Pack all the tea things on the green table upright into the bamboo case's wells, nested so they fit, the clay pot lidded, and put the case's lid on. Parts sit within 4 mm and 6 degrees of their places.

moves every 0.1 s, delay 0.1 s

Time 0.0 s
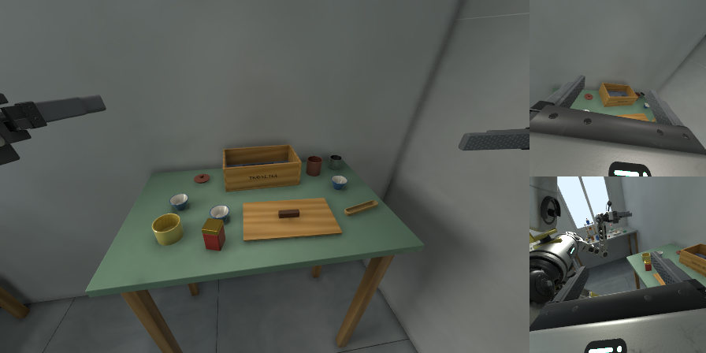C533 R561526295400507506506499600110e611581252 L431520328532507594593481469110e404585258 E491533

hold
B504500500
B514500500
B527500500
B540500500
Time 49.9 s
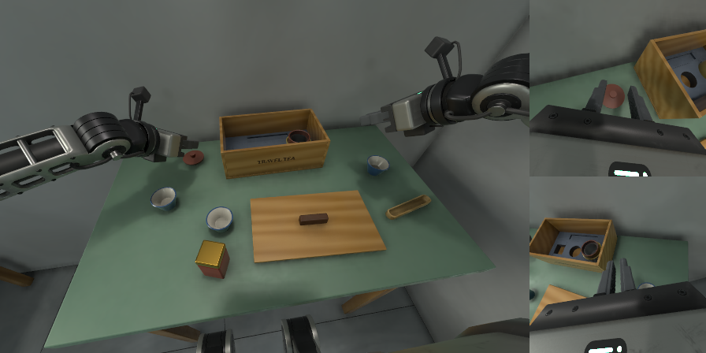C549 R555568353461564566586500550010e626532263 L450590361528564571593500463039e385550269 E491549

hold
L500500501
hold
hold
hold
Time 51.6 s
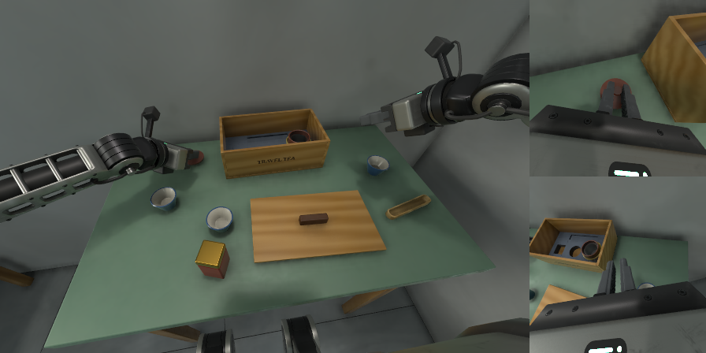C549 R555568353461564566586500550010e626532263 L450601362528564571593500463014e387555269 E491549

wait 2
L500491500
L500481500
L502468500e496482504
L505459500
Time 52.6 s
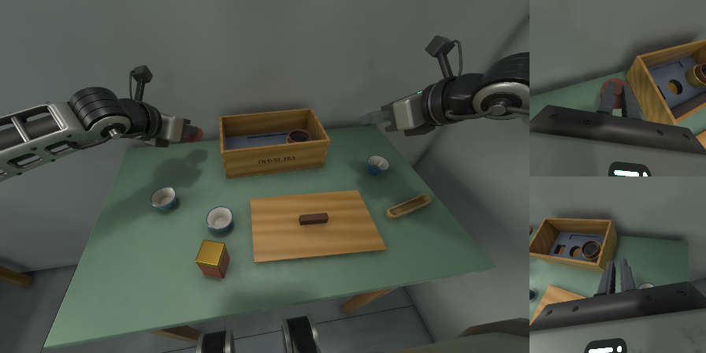C549 R555567353461564566586500550010e626532263 L460575362531564570592500460014e389544276 E491549

L550487503500505500500e527495528
L553494503500505500500e531497528
L554498504500505500500e533500526
L555500503500505499500e536502524
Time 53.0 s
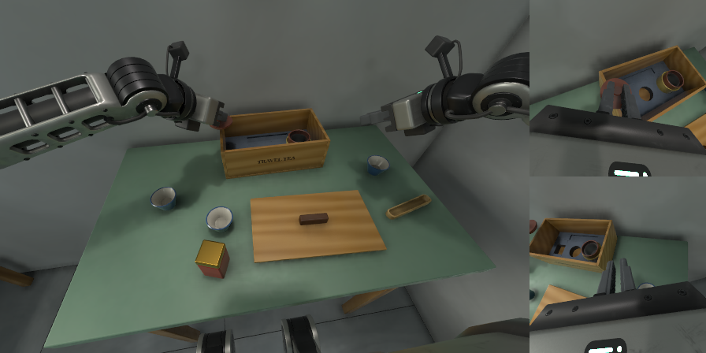C549 R555568353461564566586500550010e626532263 L479572363535565568589500454014e402543288 E491549

L554500503501506500500
L554500502501506500500
L554500502500505500500
L552500503500505500500
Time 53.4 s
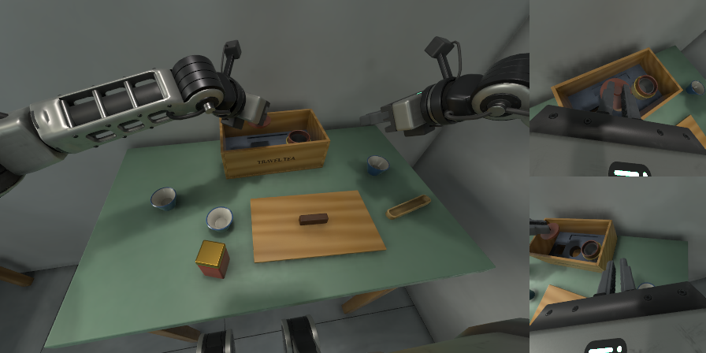C549 R555568353461564566586500550010e626532263 L506572365541565565584500446014e419544297 E491549

L546504502500505500500
L538510501500504499500
L525517501
L513521501501501500500
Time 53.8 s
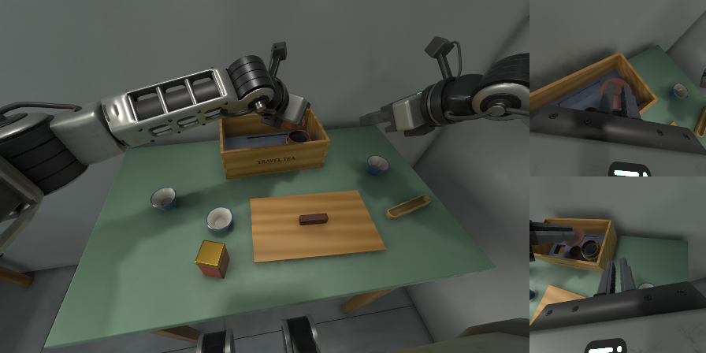C549 R555568353461564566586500550010e625532263 L521575365544565562581500442014e433546300 E491549

L504518500e503507499
L501511500e501502500
L499506500
hold
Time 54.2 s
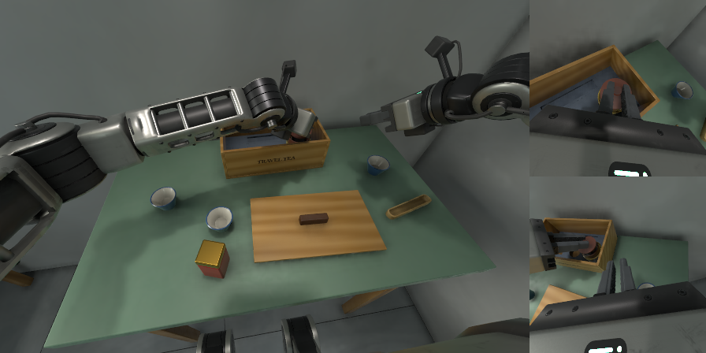C549 R555567353461564566586500550010e626532263 L524581366545564562581500441014e434548299 E491549

L500501500
hold
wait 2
L500501500
L500503500
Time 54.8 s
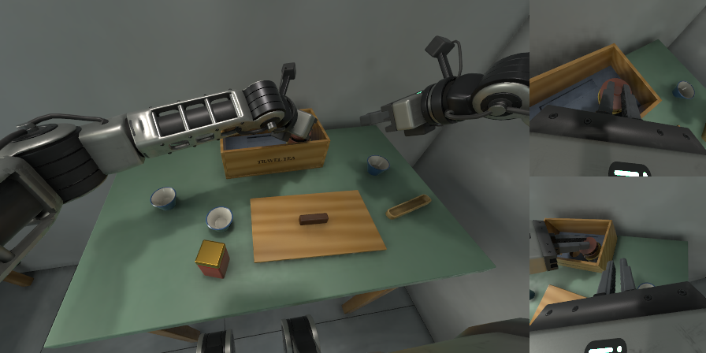C549 R555568353461564566586500550010e626532263 L524582366545564562581500442014e434548299 E491549

L500505500
L500506500
L500505500
L500504500
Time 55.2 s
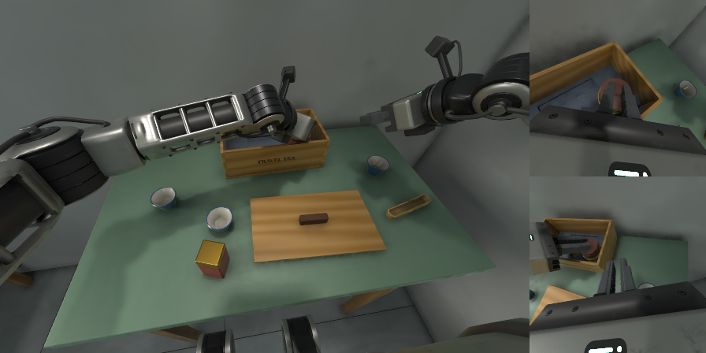C549 R555568353461564566586500550010e626532263 L524584366545564562581500441014e434549299 E491549

L500503500
hold
hold
L500500500499500500510
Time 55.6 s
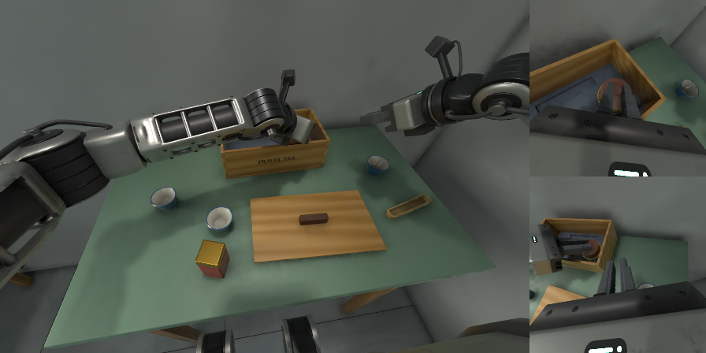C549 R555568353461564566586500550010e626532263 L524585366545564562581500441014e434549299 E491549

L500500500499500500508
hold
hold
L500495500
L500487500
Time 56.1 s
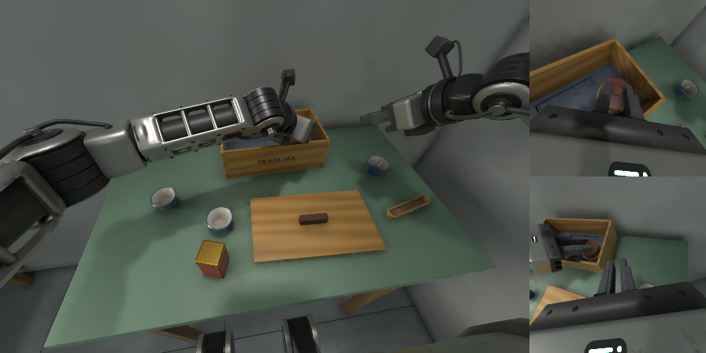C549 R555568353461564566586500550010e626532263 L524584366545565562581500441022e435549299 E491549

L497479499
L491474496499499501500
L482478490497498502508
L471487484494498503500
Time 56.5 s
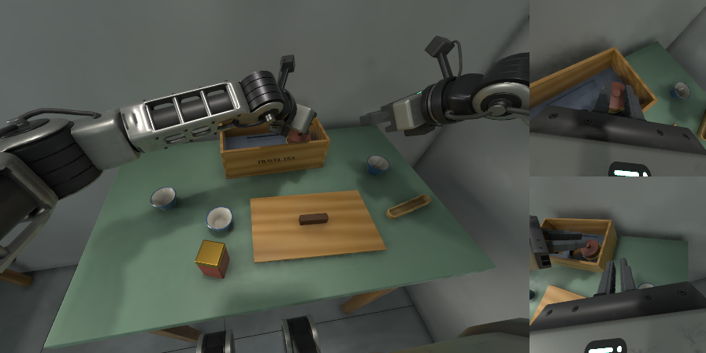C549 R555568353461564566586500550010e626532263 L520575363543566561582500443022e431544300 E491549

L461496480492497504515
L455500476491496504500
L452502474491496505508
L451503474490496505500e463489486
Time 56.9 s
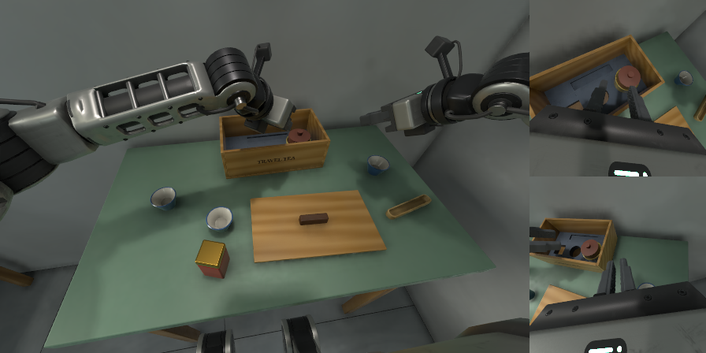C549 R555568353461564566586500550010e626532263 L504574355537574556584498446045e416541296 E491549

L451503474490496505508e465490484
L451502474490496506500
L451502473490496506507
L451502473490496505500
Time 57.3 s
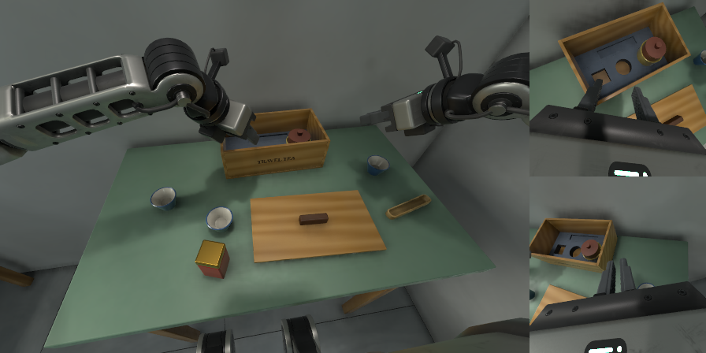C549 R555568353461564566586500550010e626532263 L480574343526585545588498453060e401538288 E491549

L451502473490496505508
L451502474490495506500
L451503474490495506508
L451504474490496505500
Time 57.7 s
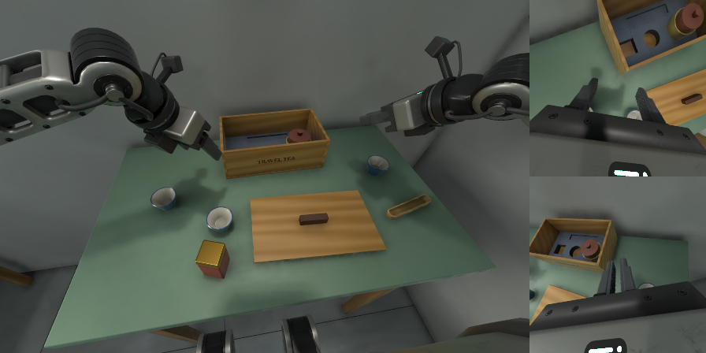C549 R555568353461564566586500550010e626532263 L462575333518592536591499458076e388536277 E491549

L456509476491497504504
L465517480493497504500
L477524487495498503500
L487526493497499502500e494504490
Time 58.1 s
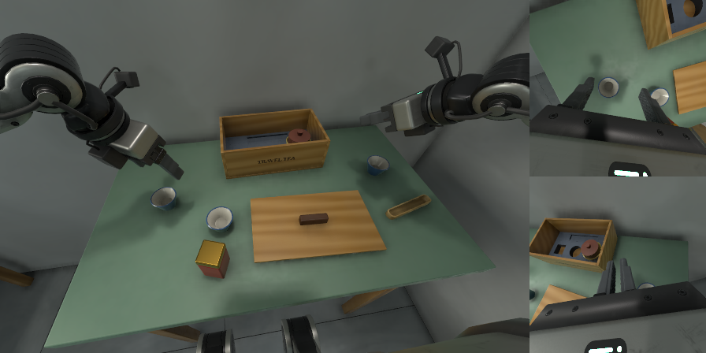C549 R555568353461564566586500550010e626532263 L445580323511596526593500462080e381537267 E491549

L494523497
L498515499
L500509500
L500505500
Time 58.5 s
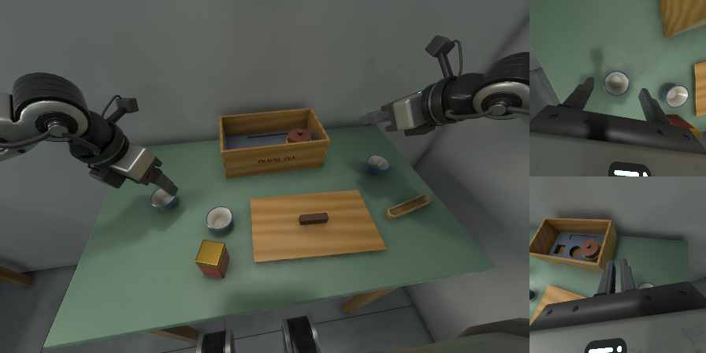C549 R555567353461564566586500550010e626532263 L442588322510597524593500463080e380538265 E491549

hold
hold
hold
L500507500
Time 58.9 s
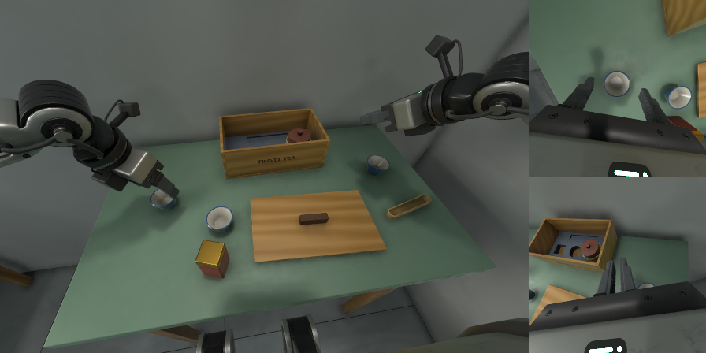C549 R555567353461564566586500550010e626532263 L443589322510597524593500463080e380539265 E491549

L500515500
L500519500
L500518499
L500514500
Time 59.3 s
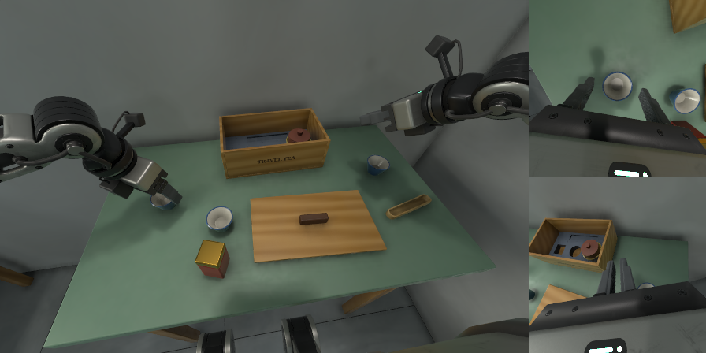C549 R555567353461564566586500550010e626532263 L443596322510597524593500463080e380541265 E491549

L500509500
hold
hold
L500500500500500500468
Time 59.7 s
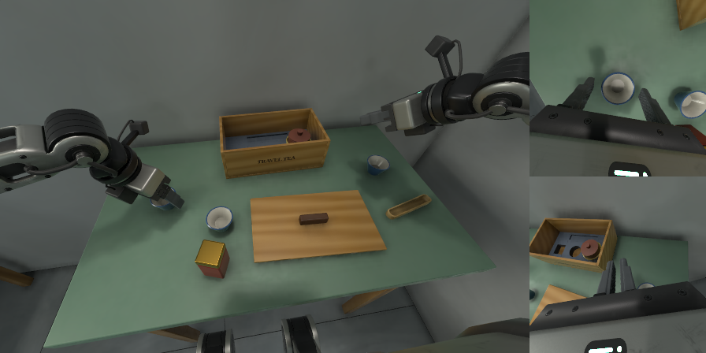C549 R555567353461564566586500550010e626532263 L443599322510597524593500463080e380542265 E491549

hold
hold
hold
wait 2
L500492500500500500504
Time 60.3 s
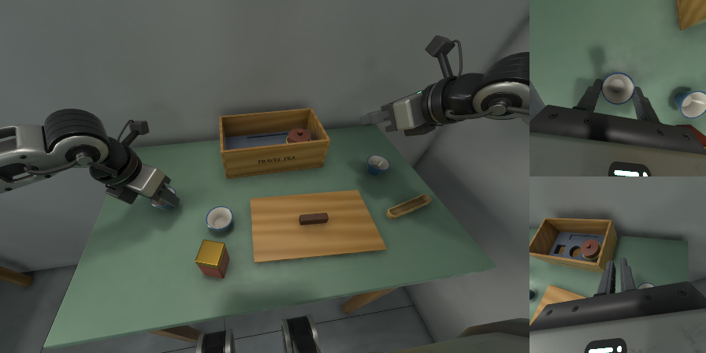C549 R555567353461564566586500550010e626532263 L442599322510597524593500463055e380542265 E491549

L500482500
L501468500
L502458501
L507453505
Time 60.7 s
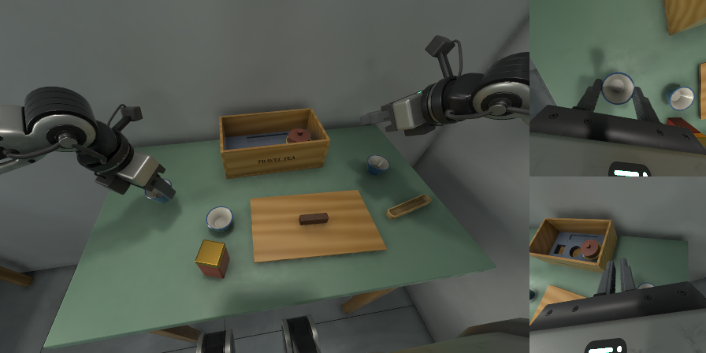C549 R555567353461564566586500550010e626532263 L443586322510596525593500463055e380538265 E491549

L513453509
L523460516e518480528
L532469521
L538481526500499500500
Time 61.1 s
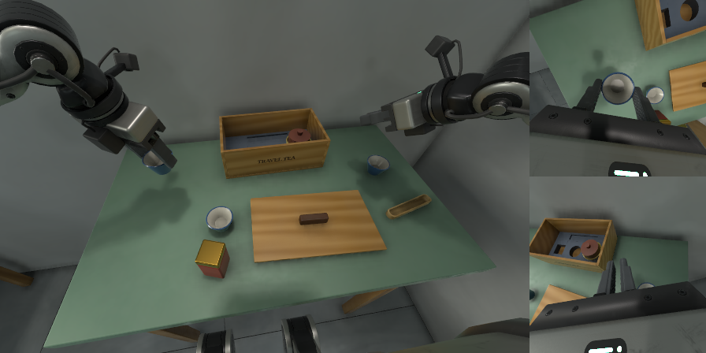C549 R555567353461564566586500550010e626532263 L452569328509597524593500463055e388530277 E491549

L542491528
L543497529
L543499529
L543500529
